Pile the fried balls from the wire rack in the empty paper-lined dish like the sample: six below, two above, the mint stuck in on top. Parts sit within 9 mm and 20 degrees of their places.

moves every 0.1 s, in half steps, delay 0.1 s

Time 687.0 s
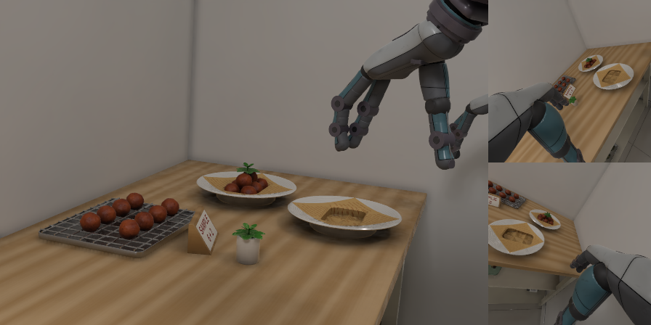C513 R624563566499600500429499570119t521486652i530630654m506630655e698602518 L551541458500600501571501430119t521514652i530370654m506370654e628554370

hold
B498502494
B493508480
B486516461
B481523446
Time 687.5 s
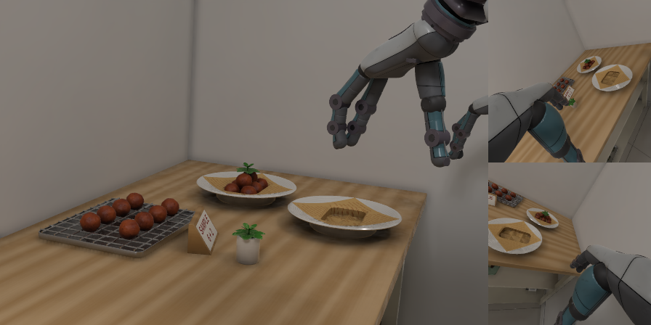C513 R626563568499600500431500573119t521486652i530630654m506630655e699602517 L550541463500600501569500427119t521514652i530370654m506370654e625555371

B478527438
B478527438
B481523446
B487516461
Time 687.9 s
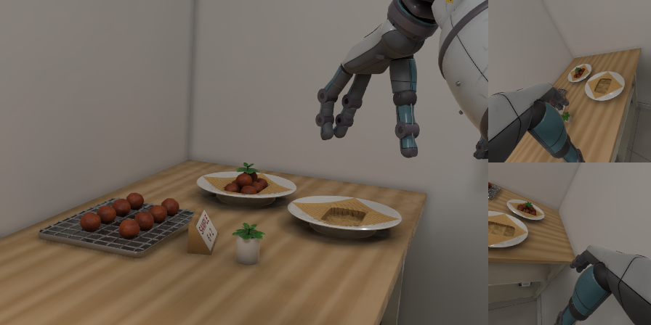C513 R639563569499600500445499583119t521486652i530630654m506630655e702602508 L546541478500600501555500417119t521514652i530370654m506370654e605554376

B494507480
hold
hold
hold
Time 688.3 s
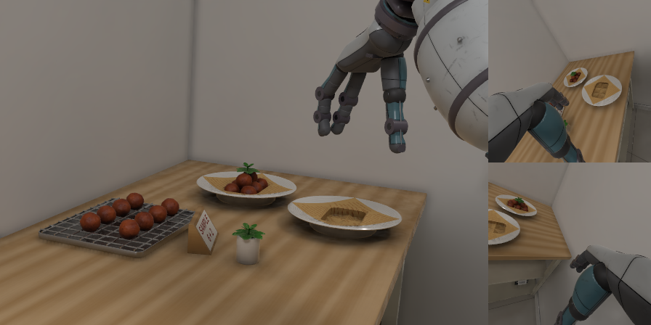C513 R644563570499600500449499586119t521486652i530630654m506630655e704602504 L546541484500600501551500414119t521514652i530370654m506370654e596554379

hold
hold
hold
hold
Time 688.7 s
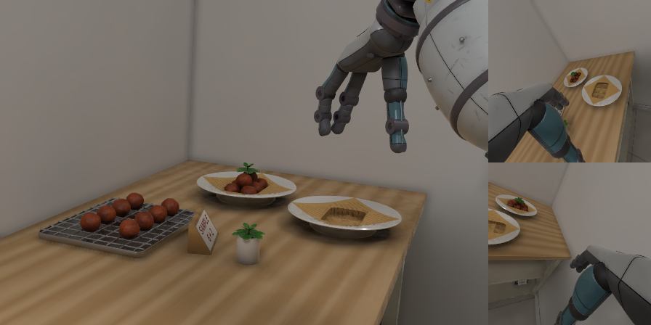C513 R643563570499600500449499586119t521486652i530630654m506630655e704602504 L546541484500600501551501414119t521514652i530370654m506370654e597554379

hold
Li499500500m500504500
Li497500500m500529496
Li494500499m501562475
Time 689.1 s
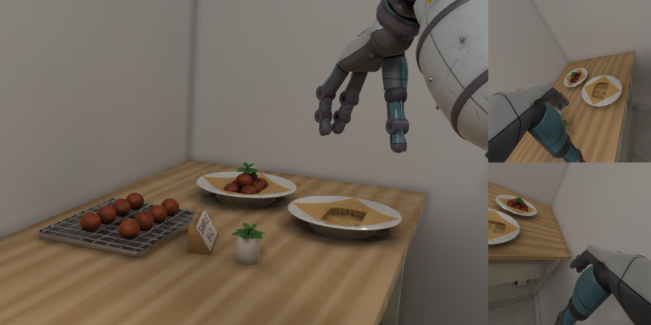C513 R644563570499600500449499586119t521486652i530630654m506630655e704602504 L546541484500600501551501414119t521514652i529370654m506373654e597554379

Li493500499m502563452
Lm502540449
Lm502515469
hold
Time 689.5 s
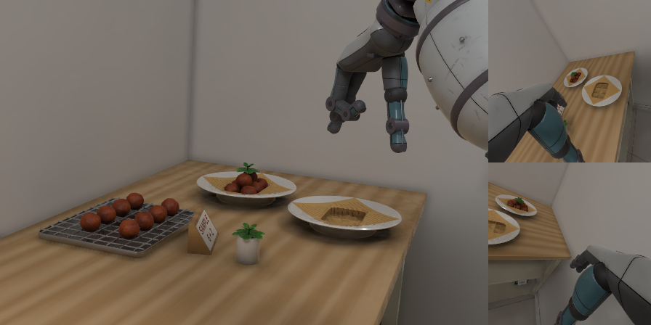C513 R644563570499600500449499586119t521486652i530630654m506630655e704602504 L546541484500600501551501414087t521514652i522371653m508443603e597554379

Lm500502493
hold
Lm500500496
hold
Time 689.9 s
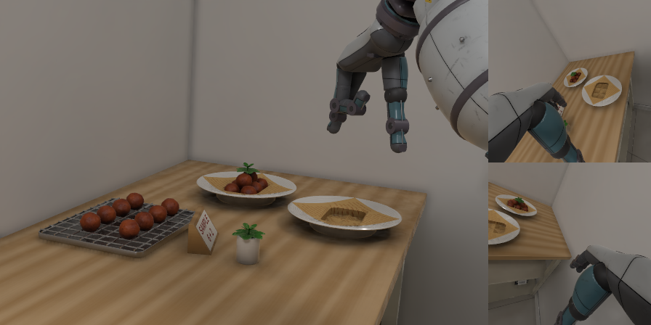C513 R644563570499600500449499586119t521486652i530630654m506630655e704602504 L546541484500600501551501414086t521514652i522371653m508446593e597554379

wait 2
L487502504t500499500i500505501
L472504508t500496501i500511502
L452506513500498500500t500493501i500513501
L435508519t500491501i500512501
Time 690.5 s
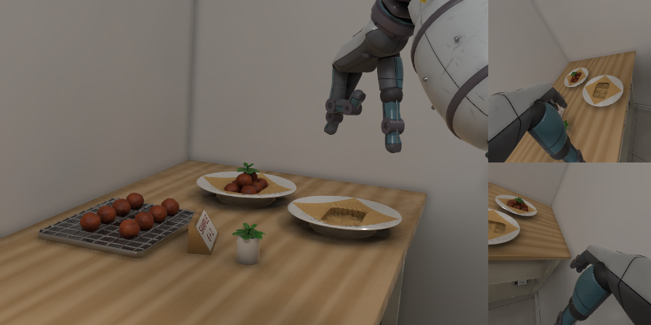C513 R644563570499600500449499586119t521486652i530630654m506630655e704602504 L543542485500600501551500414081t522512652i522376654m508445593e596554380

L413512526t500490500i500511500
L398516530500498500500t500490500i500511500
L392518532t500489500i500511500
L391518531500498503500t500489500i500511500
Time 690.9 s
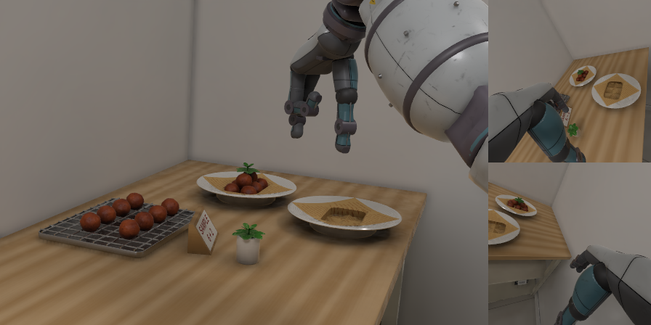C513 R644563570499600500449499586119t521486652i530630654m506630655e704602504 L527544490501600500552500414061t522500653i522392654m508445593e587547383

L391518531500498503500t500489500i500511500
L391518531t500489500i500505500
L391520534503496503500t500489500i500504500
L391522534t499500500
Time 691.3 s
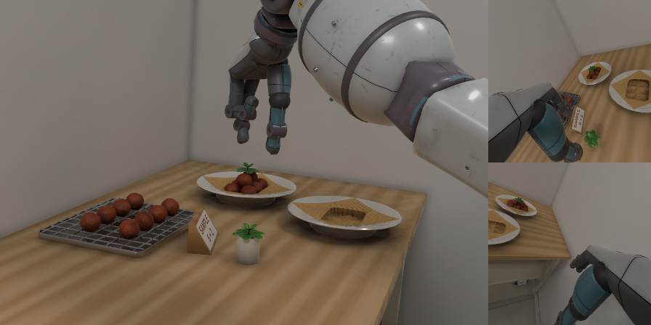C513 R644563570499600500449499586119t521486652i530630654m506630655e704602504 L504548497502600500553499415041t522487653i522405654m508445593e576536389

L392524532500498503500t500499500i500505500m500500497e450416532
L393524531500498503500t500499500i500501500m500501500
L405524528t500495500m500500501
L418522524t500495500
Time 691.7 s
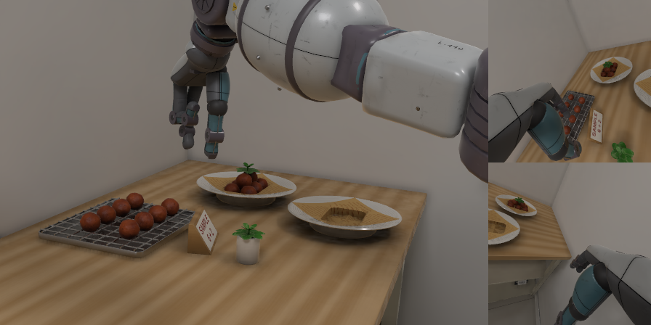C513 R643563570499600500449499586119t521486652i530630654m506630655e704602504 L482553504501600499554499416035t521483653i522408654m509446591e566519397

L429520522t500498500i500502500m500499500
L438518516501498501500t500498500i500504500m500500497
L446518513t500499500i499500500m500501500
L449518513501498501500m500500501
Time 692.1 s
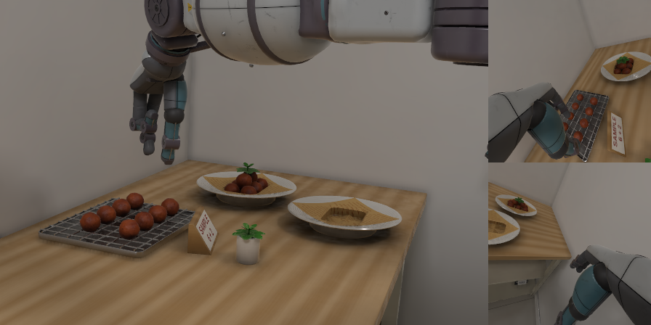C513 R643563570499600500449499586119t521486652i530630654m506630655e704602504 L467557508501600500555499416031t521479653i522409655m509445592e558493406

L450520515501498501500t500499500
L449522516i500499500
L449526516501498501500
L452526516
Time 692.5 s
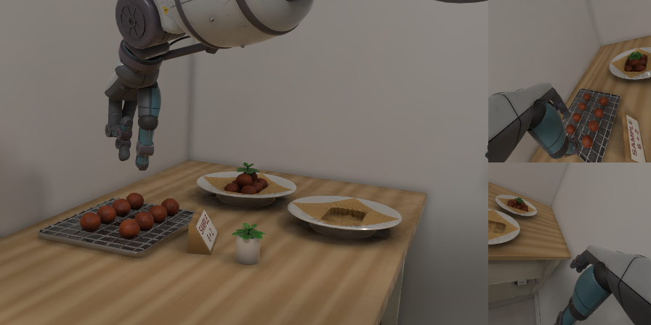C513 R644563570499600500449499586119t521486652i530630654m506630655e704602504 L456560511501600500556499417031t521478653i522407655m509446593e554479420

L452528516e483496572
L452532513499498501500e480502580
L452538513
L459544512
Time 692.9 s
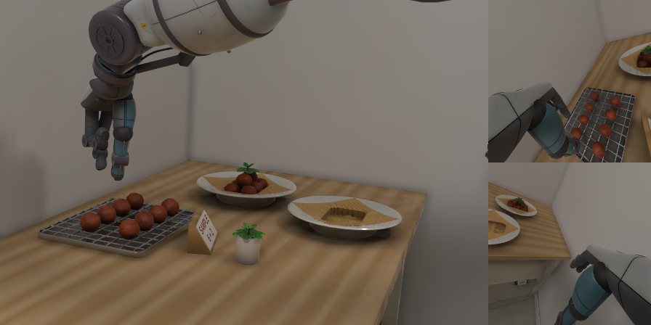C513 R644563570499600500449499586119t521486652i530630654m506630655e704602504 L446566514501600500556500417031t521477653i522407655m509446593e550479436

L473544510500498503500
L484534504e495532518
L494520500
L499508499
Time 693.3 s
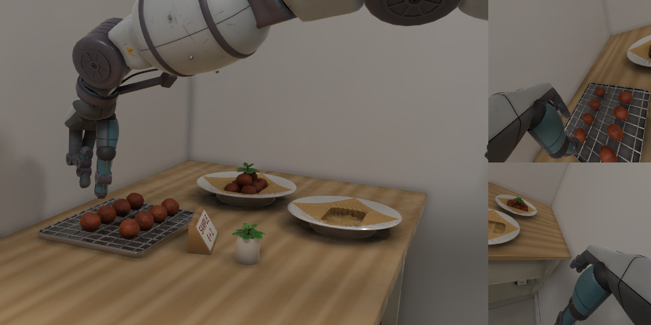C513 R643563570499600500449499586119t521486652i530630654m506630655e704602504 L440574516500600500557499418031t521477653i522407655m509446593e548486446

hold
hold
L500502500
hold
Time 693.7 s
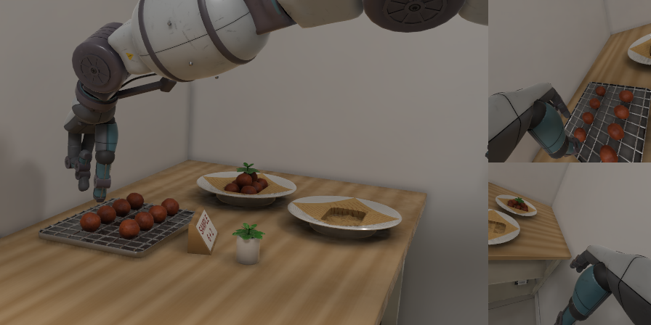C513 R644563570499600500449499586119t521486652i530630654m506630655e704602504 L439575516500600500557500418031t521477653i522407655m509446593e548487446

hold
hold
L499530499t500497500i500503500
L499558496t500495500i500505500
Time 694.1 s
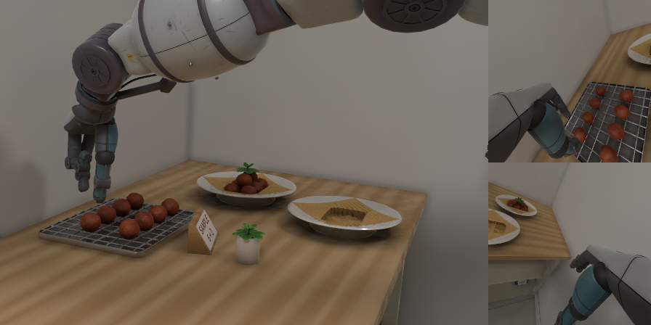C513 R644563570499600500449499586119t521486652i530630654m506630655e704602504 L439576516500600500557500418031t521477653i522407655m509446593e548487446

L499564496
L497542497t500496500i501505500
L500522500t500496500i501505500
L503512500t500496500
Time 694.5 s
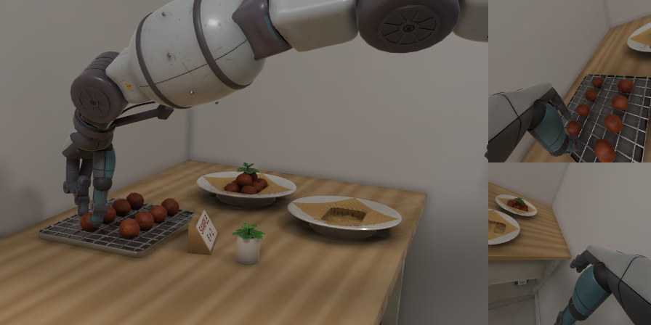C513 R643563570499600500449499586119t521486652i530630654m506630655e704602504 L439587515500600500557500418023t522472653i522413655m509446593e547493448

L501506501t500496500i500504500
Lt500496500i500504500
Lt500496500i500504500
L499500499t499500500i499500500
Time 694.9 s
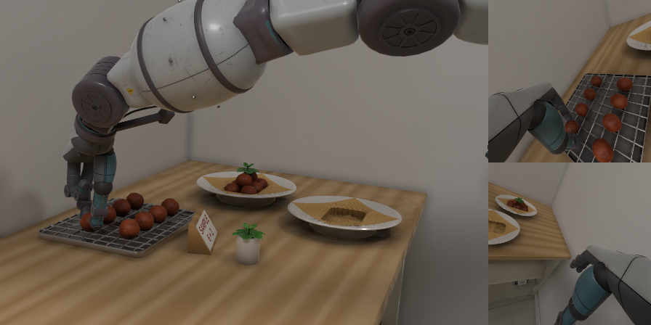C513 R644563570499600500449499586119t521486652i530630654m506630655e704602504 L439588516500600500557500418016t522468653i523417655m509446593e547494449

Lt500497499i500503499m500500498
Lm500500496
Lt500496499i500504499
Lm500500496
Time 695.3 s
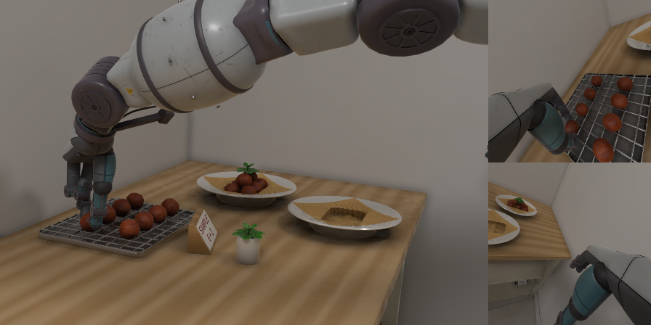C513 R644563570499600500449499586119t521486652i530630654m506630655e704602504 L439588515500600500557500418015t522467653i523418654m509445590e547494449

L500498500m500500496
L500486500
L501472501
L507452502499502499500
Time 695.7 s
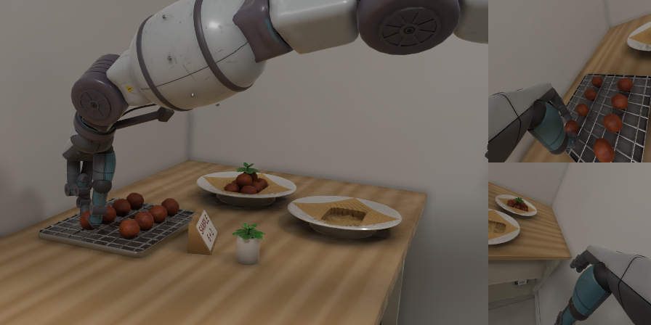C513 R643563570499600500449499586119t521486652i530630654m506630655e704602504 L439586515500600500557500418015t521467653i523419654m509445586e547493449

L521440505497506497500
L551440515496512499500e509460444
L585452524493516498500e515470421
L604466530492520497500e517480422
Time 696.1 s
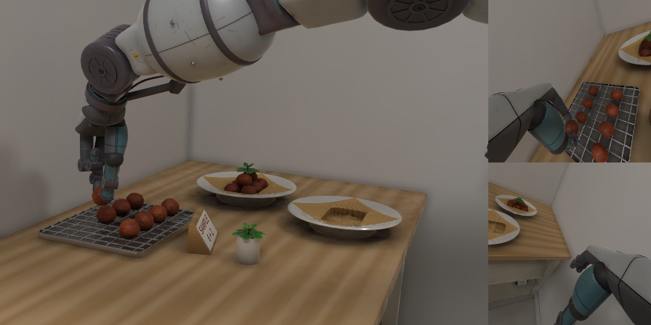C513 R643563570499600500449500586119t521486652i530630654m506630655e704602504 L446575517500600497553498415014t521467653i523419654m509445586e548486442

L610474530492522497500e515480438
L611484531490522496500e515484449
L613488533490522496500e512494458
L613492533490522496500
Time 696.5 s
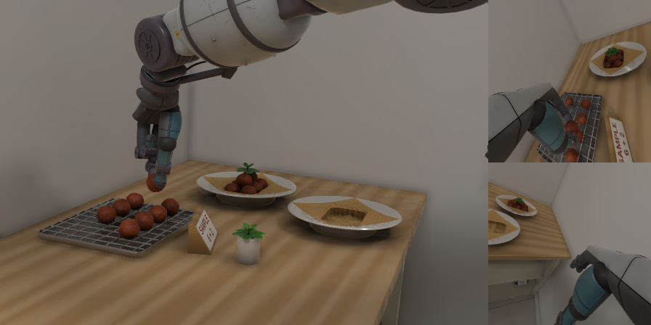C513 R644563570499600500449499586119t521486652i530630654m506630655e704602504 L469570523500600491539491409014t521467653i523419654m509445586e551482427

L614496531490522496500
L614496531490522496500
L614500531489522494500
L614500531489522494500
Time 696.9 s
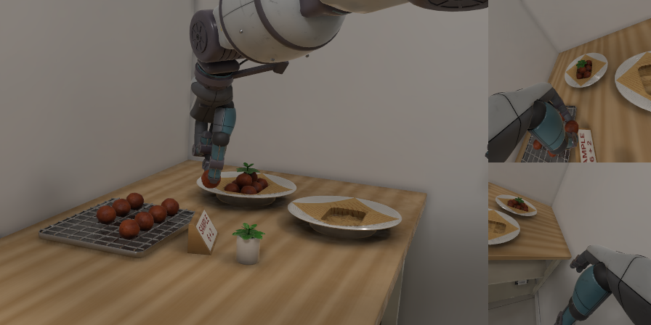C513 R643563570499600500449499586119t521486652i530630654m506630655e703602504 L492569529499599484525484404014t521467653i523419654m509445586e553482421

L614504531490522496500
L614504531490522496500
L613506530490522496500
L613508533490522496500e495482521
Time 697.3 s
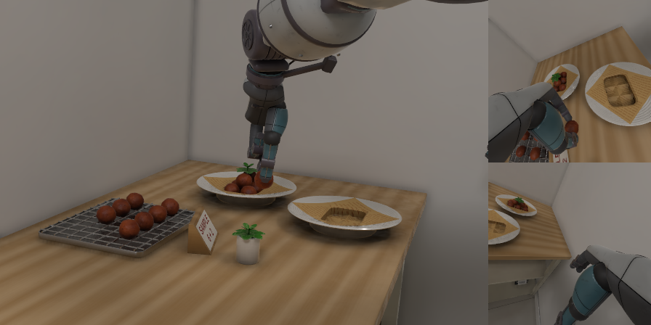C513 R644563570499600500449499586119t521486652i530630654m506630655e703602504 L515570535498597477509477403014t521467653i523419654m509445586e554480420

L611512531490522496500
L599514527489522494500
L583516522490522496500
L561520516492518494500
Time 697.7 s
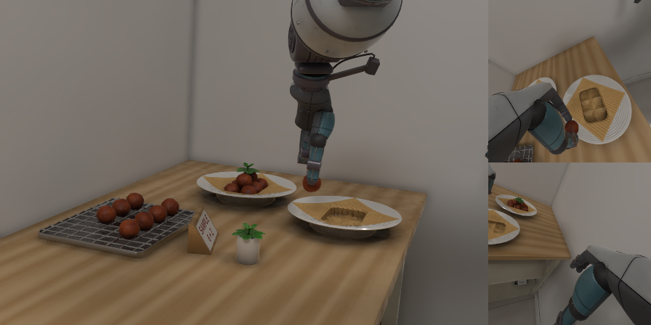C513 R644563570499600500449499586119t521486652i530630654m506630655e704602504 L537572541495595470493470405014t521466653i523419654m509445586e553475427

L541520510493514496500t501497500
L521514507497510497500
L511510503499506499500
hold
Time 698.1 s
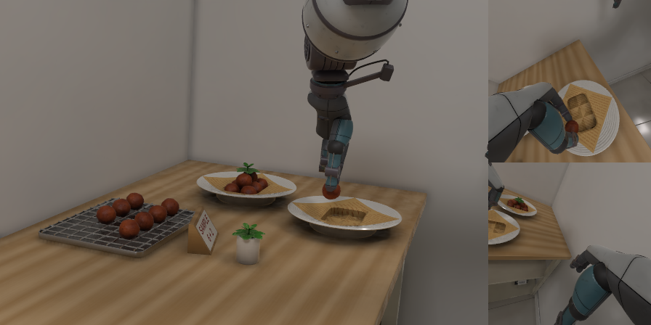C513 R644563570499600500449499586119t521486652i530630654m506630655e704602504 L545575543494594467484466407014t522466653i523419654m509445586e552472434

hold
hold
L501524504
L503550506
L503562506500502500500
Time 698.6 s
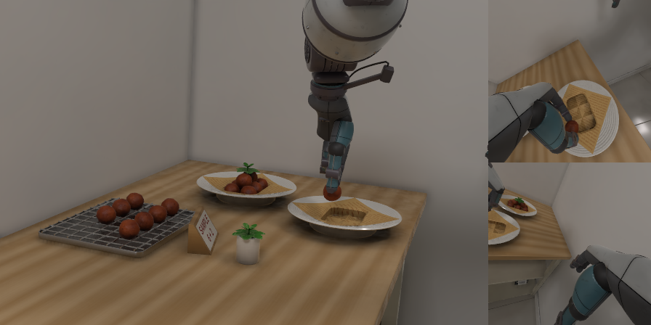C513 R644563570499600500449499586119t521486652i530630654m506630655e704602504 L545577543494594467483466407014t522466653i523419654m509445586e551472435

L501554504
L501538501
L500522497
L500508500
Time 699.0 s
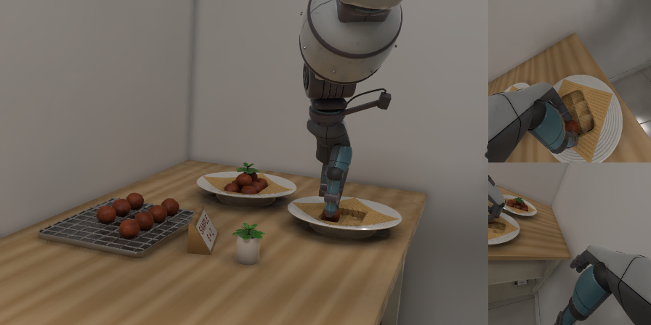C513 R643563570499600500449499586119t521486652i530630654m506630655e704602504 L545588544494594466483466408014t522466653i523419654m509445586e550473441

L500504500
hold
hold
Li500502500
L500502500t500499500i500501500
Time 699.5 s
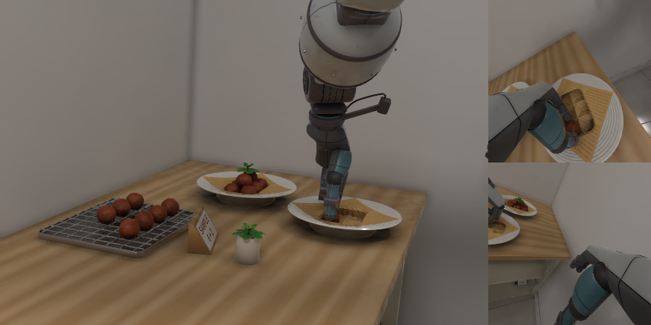C513 R644563570499600500449499586119t521486652i530630654m506630655e704602504 L545589544494594467483466408014t522466653i523419654m509445586e550474441

Lt500501500i500499500
hold
L500500500t500501500i500498500
L500496500t500501500
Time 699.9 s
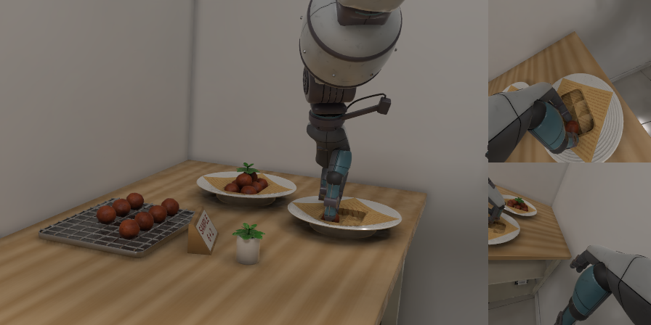C513 R644563570499600500449499586119t521486652i530630654m506630655e704602504 L545589544494594467483466408015t522467653i523419654m509445586e550474441

L500490500t500503500i499496500
L500482500t500507500i499493500m500500503
L499470499t500509500i499491500
L496458499i499493500
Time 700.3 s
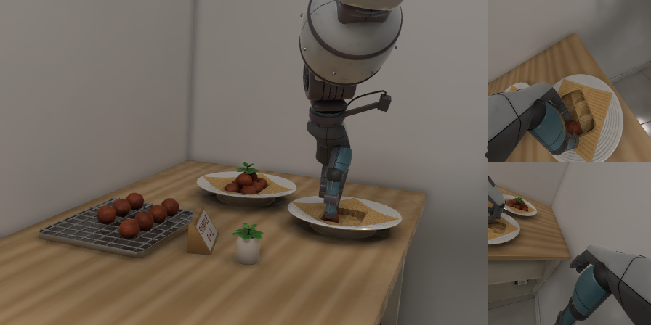C513 R643563570499600500449499586119t521486652i530630654m506630655e704602504 L545588544494594467483466408021t521471653i522414655m509445586e550473440

L476446495500496500500m500500503
L452444491501488501500m500500504
L420452486506478503500
L398466482508472503500m500500502
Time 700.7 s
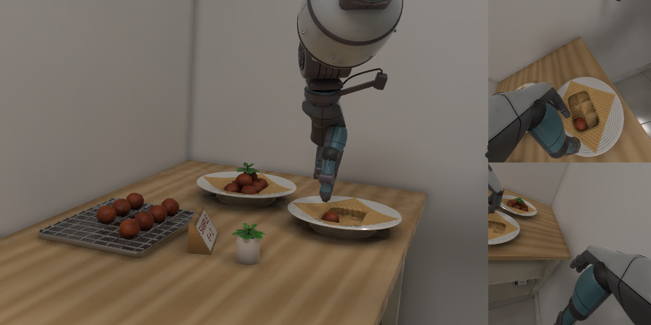C513 R644563570499600500449499586119t521486652i530630654m506630655e704602504 L541577543494594467486467407030t521477653i522407655m509446591e551472435

L384478479508466503500
L382486478508464506500
L383490480510462507500e502518482
L384492479510462507500
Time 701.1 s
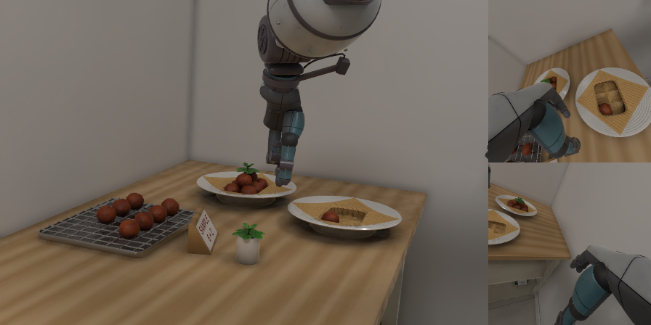C513 R643563570499600500449499586119t521486652i530630654m506630655e704602504 L518572540500596473508473404031t521477653i522407655m509446592e552475429

L383496477510462507500
L382496478510462507500
L382502478510462507500
L383504480510464507500
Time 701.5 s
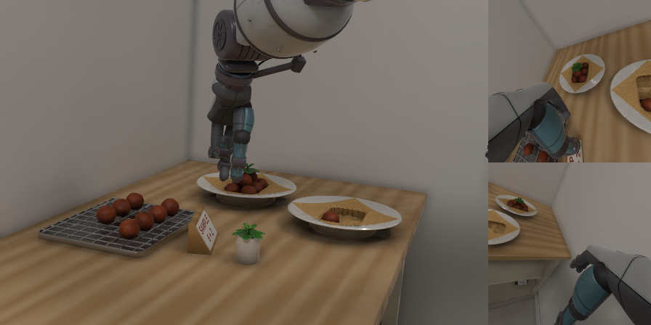C513 R644563570499600500449499586119t521486652i530630654m506630655e704602504 L494571535503598480535480409031t521477653i522407655m509446592e552477428

L383506480510464507500
L383508480511462509500
L383510480511462509500
L386514480510462507500
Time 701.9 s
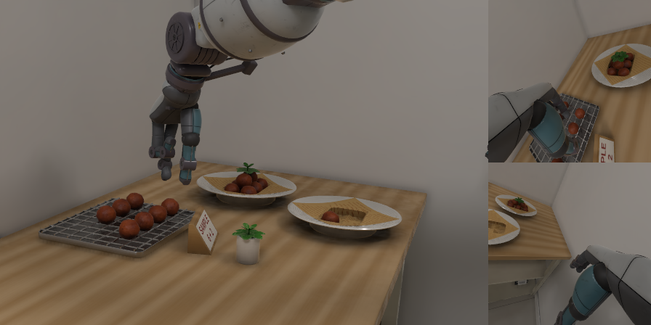C513 R644563570499600500449499586119t521486652i530630654m506630655e704602504 L470571531504599488559488420031t521477653i522407655m509446592e551477434

L398520482508462509500
L417524486508462509500
L441524491508468509500
L460524494507474507500
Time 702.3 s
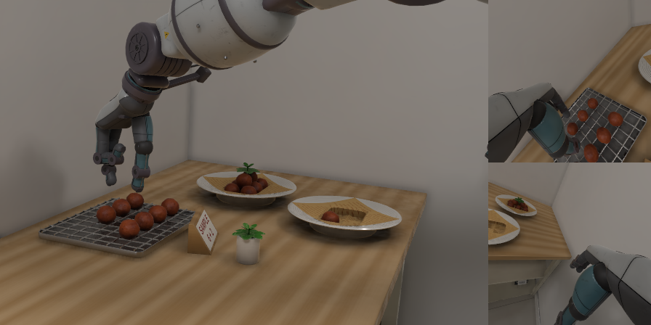C513 R643563570499600500449499586119t521486652i530630654m506630655e704602504 L449575527503600496579495438031t521477653i522407655m509446592e549479444

L477520497506482506500
L489512500503490503500
hold
L500504503
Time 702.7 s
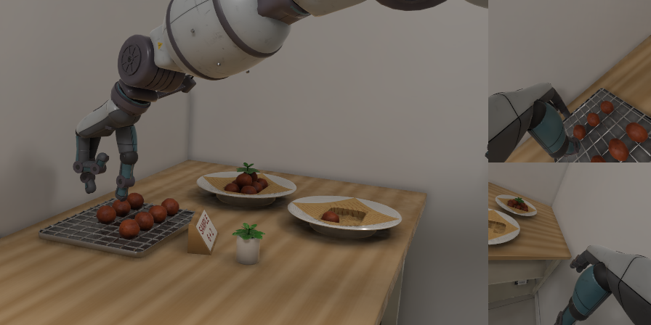C513 R644563570499600500449499586119t521486652i530630654m506630655e704602504 L443579527501600500587499450031t521477653i522407655m509446593e548480448

L501502501
hold
hold
hold
L501518501t500496500i500503500
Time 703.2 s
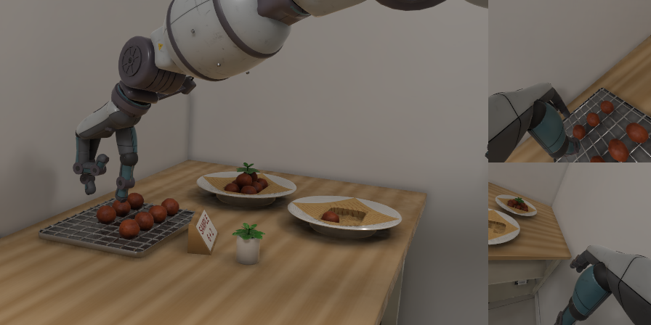C513 R644563570499600500449499586119t521486652i530630654m506630655e704602504 L443579527501600500587500450031t521477653i522407655m509446593e548480449

L503536503t500494500i501505500
L501542501
L500532503t500495500i501504500
L500522500t500496500i500504500
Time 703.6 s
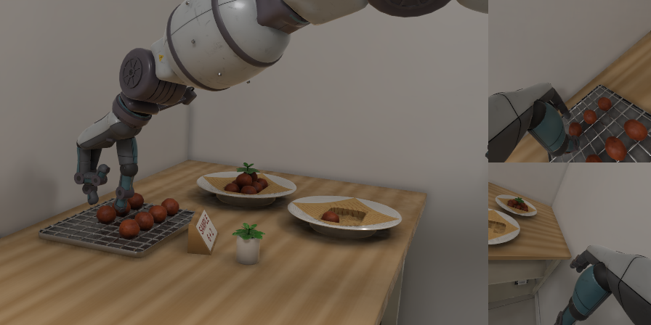C513 R644563570499600500449499586119t521486652i530630654m506630655e704602504 L444585527501600500587499450024t522472653i522411655m509446593e548483450

L501514499t500496500i500504500
L500506500t500496500i500504500
Lt499495500i500504500
Li500504500
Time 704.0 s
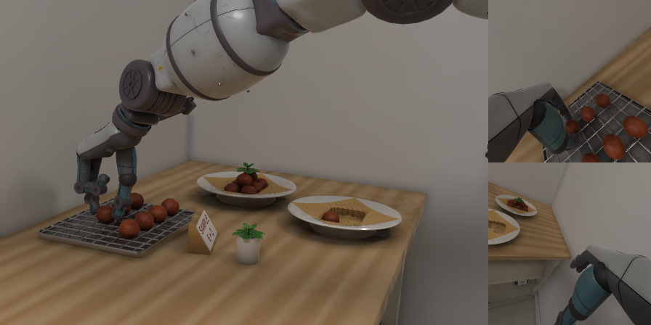C513 R644563570499600500449499586119t521486652i530630654m506630655e704602504 L444588527501600500587500450017t522468653i523415655m509446593e548484452

Lt500499500i500501500
Lt501497499i500503499m500500498
Lm500500496
Lt501495499i501504500
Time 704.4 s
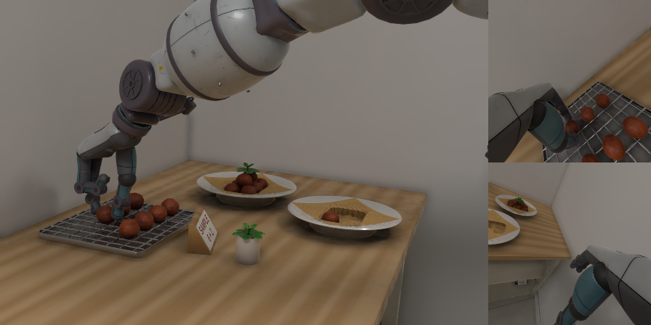C513 R644563570499600500449499586119t521486652i530630654m506630655e704602504 L444588527501600500587500450015t521467654i523417655m509446592e548484452

Lm500500496
L500498500m500500497
L500486500i500504499
L500472500
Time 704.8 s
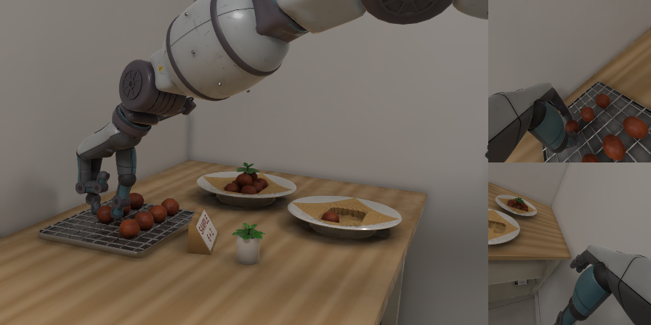C513 R644563570499600500449499586119t521486652i530630654m506630655e704602504 L444588527501600500587500450014t522465653i523418655m509446587e548484452

L507452502
L520440503499498499500
L552440513497500497500e511462453
L585450524496500493500e512466446
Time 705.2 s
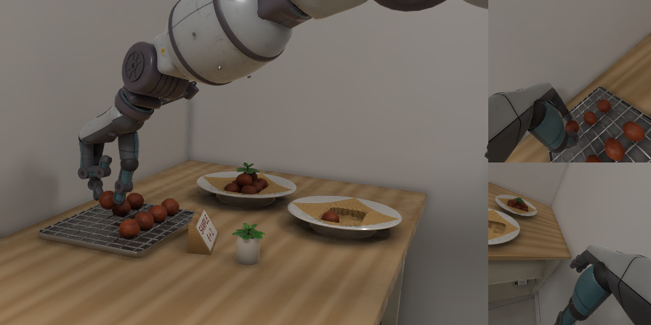C513 R643563570499600500449499586119t521486652i530630654m506630655e704602504 L445579528501600500587500450013t522465653i523418655m509446586e548479448

L603466528496500493500
L608478531494500491500
L610486533494502491500
L611490531494502491500
